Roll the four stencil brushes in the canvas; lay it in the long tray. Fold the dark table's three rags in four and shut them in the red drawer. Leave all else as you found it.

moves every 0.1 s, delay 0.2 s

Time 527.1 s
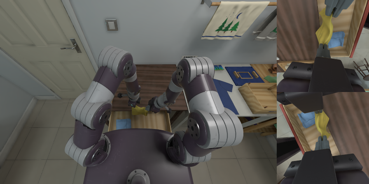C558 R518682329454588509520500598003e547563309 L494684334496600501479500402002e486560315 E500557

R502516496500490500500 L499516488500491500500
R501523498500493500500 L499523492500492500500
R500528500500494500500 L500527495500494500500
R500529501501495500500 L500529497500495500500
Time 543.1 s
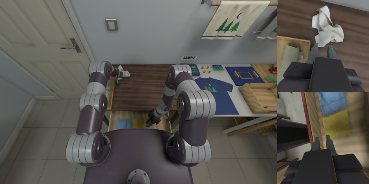C558 R520706308453583468497534594022e547589329 L455698419499582557600500502031e457596339 E500557

L498516506
L498514504
L499513502
L499509502
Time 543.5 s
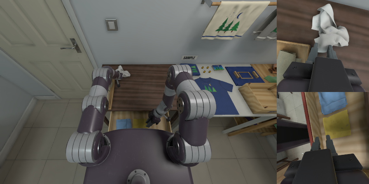C558 R520706308453582468497535594022e547589329 L454706423499580559600500502031e456608340 E500557

L500506501501500500500
L500502500501500500497
L500500499500500500509
hold
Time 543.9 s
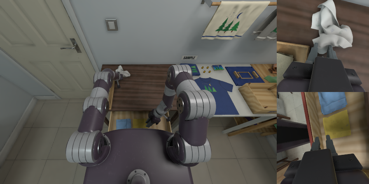C558 R520706308453582468497535594022e547589329 L454710424499580560600500502031e456614340 E500557

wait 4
L500500499
L500501499
hold
L500502499500500500492
hold
hold
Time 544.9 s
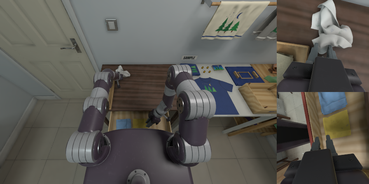C558 R520706308453582468497535594022e547589329 L454710424498580560600500502030e456615340 E500557

L500502498500500500503
L500502498500500500496
hold
hold
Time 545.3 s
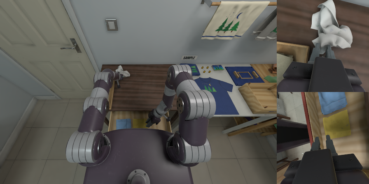C558 R520706308453582468497535594022e547589329 L454710425498580560600500502025e456615340 E500557

hold
L500501498499500500492
hold
L500502499500499500503
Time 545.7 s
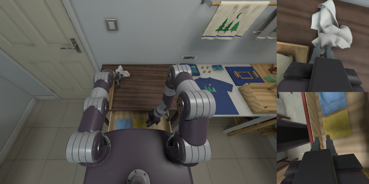C558 R520706308453582468497535594022e547589329 L454710425499580560600500502019e456615340 E500557

hold
L500502498500500500494
L500502498499500500493
L500502498499500500503
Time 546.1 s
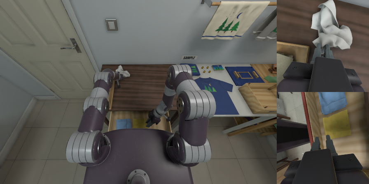C558 R520706308453582468497535594022e547589329 L454710425498580560600500503014e456615340 E500557

hold
L501502498500500500495
L501502498500500500495
hold
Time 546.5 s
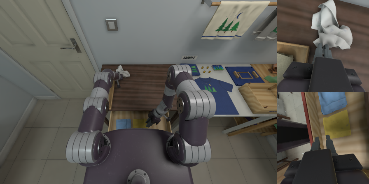C558 R520706308453582468497535594022e547589329 L454710425498580560600500503009e456615340 E500557

hold
hold
hold
L500502498
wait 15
L500503498
hold
L500502498
hold
hold
hold
hold
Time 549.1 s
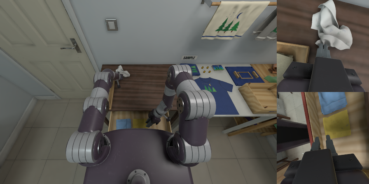C558 R520706308453582468497535594022e547589329 L454710425498580560600500503002e456615340 E500557

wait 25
R501498501502500499500 L501499497499500500497
R501496502504500499506 L501495495
R502492504508500498500 L503488494500501500500
R504490505510501498507 L504481493
R506488507511503497500 L507475490500502500500
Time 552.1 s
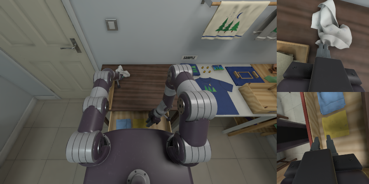C558 R520705308454584471497531595028e547588328 L454709423499580560600500503002e456613340 E500557

R508488509510505496500 L509471488
R511489511509509496500 L511466486500502500500
R512490512508512496500 L513463483500503500500
R513490512507513496500 L515461482500503500500
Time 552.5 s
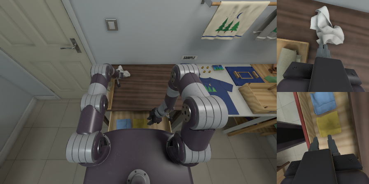C558 R523701313457589487503516599031e548580320 L457699420500580560600500501002e457601340 E500557

R513490512507514496500 L515461482500503500500
R514490513507514496500 L515461481500503500500
R513490513507514495500 L515461481500503500500
R513490512506514495500 L516460481500503500500
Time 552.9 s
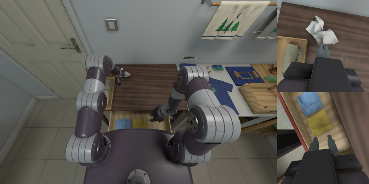C558 R528697318461592505524504597031e551575312 L463683413502579561600500497002e460583336 E500557

R512491513505513496500 L515461481500503500500
R511492513504513496500 L516462479501504500500
R509494514503512496500 L516463479501504500500
R508495513502512496500 L516463478501504500500
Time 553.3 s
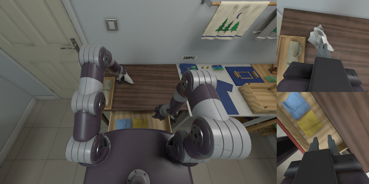C558 R533693325469593520542495591031e552571304 L469667405505579561600500492002e463567329 E500557

R508496513501512497500 L517463477501505499500
R508496513501512497500 L517464477501505499500
R508496513501511496500e497498498 L517464477501504500500
R508496513501511496500e496499499 L517463477502504500500
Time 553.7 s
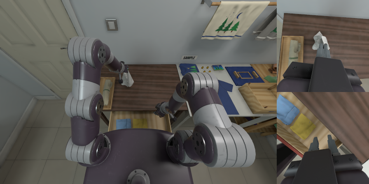C558 R537691331477594527557490582031e551569300 L475652396509577563599500486002e465554318 E500557

R508496513501511497500e497500498 L517464477502505499500
R508496513501511497500e497501497 L516466478501505499500
R507496511501510497500e497499498 L515468480501504500500
R505497508501508497500e497500497 L512475484501503500500
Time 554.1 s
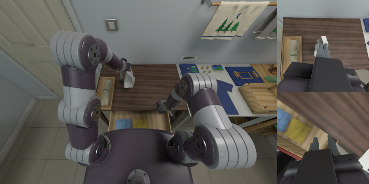C558 R539691336485594530567487573031e549569300 L481639388512576564598500481002e466543306 E500557

R503497505501505498500 L509483488
R502498503501503499500 L506490494
hold
hold
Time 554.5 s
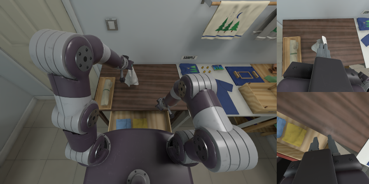C558 R542689340493594533575483564031e549569299 L486628382515575565597500477002e466537295 E500557

hold
hold
hold
hold
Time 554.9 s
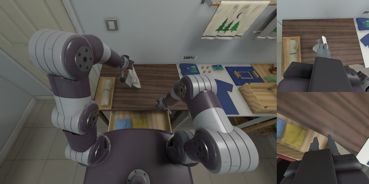C558 R542689341493594533576483563031e549569298 L487628382515575564597500477002e466537295 E500557

L501498498
R500499499
L500499499
hold
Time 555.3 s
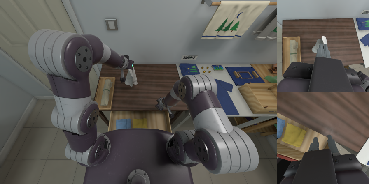C558 R542689341493594533576483563031e549569298 L487627382516575564597500477002e466537295 E500557

hold
hold
hold
hold
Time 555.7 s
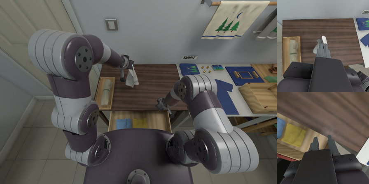C558 R542689341493594533576483563031e549569298 L487627382515575564597500477002e466537295 E500557

hold
hold
hold
hold
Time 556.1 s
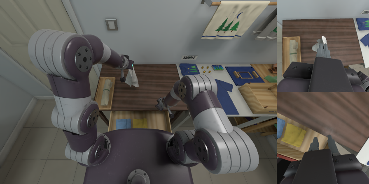C558 R542689341493594533576483563031e549569298 L487627382515575564597500477002e466537295 E500557

hold
hold
hold
hold
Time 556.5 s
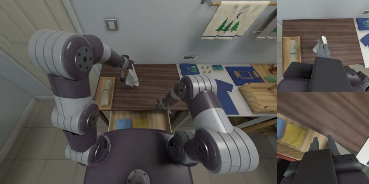C558 R542689341493594533576483563031e549569298 L487627382515575564597500477002e466537295 E500557

hold
hold
hold
hold
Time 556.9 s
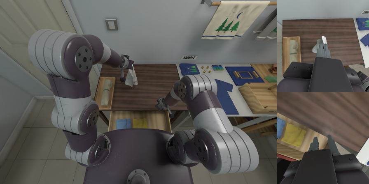C558 R542689341493594533576483563031e549569298 L487627382515575564597500477002e466537295 E500557

hold
hold
hold
hold
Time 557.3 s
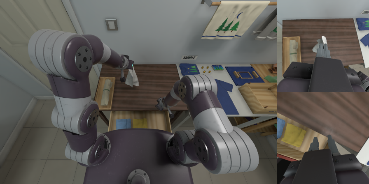C558 R542689341493594533576483563031e549569298 L487627382515575564597500477002e466537295 E500557

hold
hold
hold
hold
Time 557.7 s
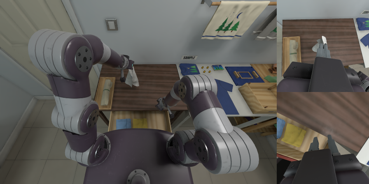C558 R542689341493594533576483563031e549569298 L487627382515575564597500477002e466537295 E500557

hold
hold
hold
hold
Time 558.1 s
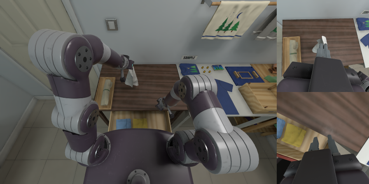C558 R542689341493594533576483563031e549569298 L487627382515575564597500477002e466537295 E500557

hold
hold
hold
hold
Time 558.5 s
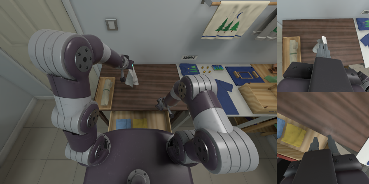C558 R542689341493594533576483563031e549569298 L487627382515575564597500477002e466537295 E500557

hold
hold
hold
hold
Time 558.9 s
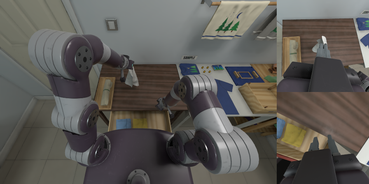C558 R542689341493594533576483563031e549569298 L487627382515575564597500477002e466537295 E500557

hold
L505502494499502500500
L510505488498504501500
L516509481497505501500
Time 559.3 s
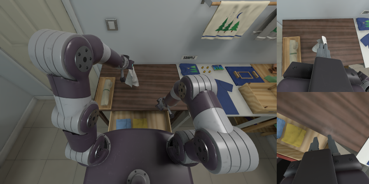C558 R542689341493594533576483563031e549569298 L487628382515575564597500477002e466537295 E500557

L522513476496507502500
L526515472495508502500
L529516469494509502500
L530516469494509502500
